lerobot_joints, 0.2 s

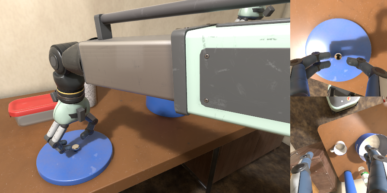R joints 6 102 143 0 -102 -81, 597 -224 266, 0 0 -100, 25 97 0, 126, tips 0 -75 146, 12 74 147, -12 74 147. L joints 20 80 162 0 -73 90, 613 379 45, 11 4 -99, 34 -94 -1, 35, tips 0 26 129, 12 -25 131, -12 -25 130. Torso joints 624. Camera 163 433 412, 76 -46 -46, -50 -87 4
{"right_j1.pos": 5.6, "right_j2.pos": 102.0, "right_j3.pos": 142.5, "right_j4.pos": 0.0, "right_j5.pos": -102.2, "right_j6.pos": -80.9, "right_grip.pos": 100, "right_thumb_x.pos": 0.0, "right_thumb_y.pos": -74.9, "right_thumb_z.pos": 145.6, "right_index_x.pos": 11.5, "right_index_y.pos": 73.6, "right_index_z.pos": 146.7, "right_middle_x.pos": -11.5, "right_middle_y.pos": 73.6, "right_middle_z.pos": 146.7, "left_j1.pos": 20.3, "left_j2.pos": 79.6, "left_j3.pos": 161.9, "left_j4.pos": -0.3, "left_j5.pos": -72.9, "left_j6.pos": 89.7, "left_grip.pos": 27, "left_thumb_x.pos": 0.0, "left_thumb_y.pos": 26.4, "left_thumb_z.pos": 129.4, "left_index_x.pos": 11.5, "left_index_y.pos": -25.2, "left_index_z.pos": 130.7, "left_middle_x.pos": -11.5, "left_middle_y.pos": -25.3, "left_middle_z.pos": 130.5, "t1.pos": 624.0}

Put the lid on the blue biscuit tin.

{"right_j1.pos": 5.6, "right_j2.pos": 102.0, "right_j3.pos": 142.5, "right_j4.pos": 0.0, "right_j5.pos": -102.2, "right_j6.pos": -80.9, "right_grip.pos": 100, "right_thumb_x.pos": 0.0, "right_thumb_y.pos": -74.9, "right_thumb_z.pos": 145.6, "right_index_x.pos": 11.5, "right_index_y.pos": 73.6, "right_index_z.pos": 146.8, "right_middle_x.pos": -11.5, "right_middle_y.pos": 73.6, "right_middle_z.pos": 146.7, "left_j1.pos": 20.3, "left_j2.pos": 77.6, "left_j3.pos": 166.4, "left_j4.pos": -0.3, "left_j5.pos": -71.0, "left_j6.pos": 89.7, "left_grip.pos": 22, "left_thumb_x.pos": 0.0, "left_thumb_y.pos": 22.4, "left_thumb_z.pos": 129.4, "left_index_x.pos": 11.5, "left_index_y.pos": -21.2, "left_index_z.pos": 130.7, "left_middle_x.pos": -11.5, "left_middle_y.pos": -21.3, "left_middle_z.pos": 130.5, "t1.pos": 624.0}
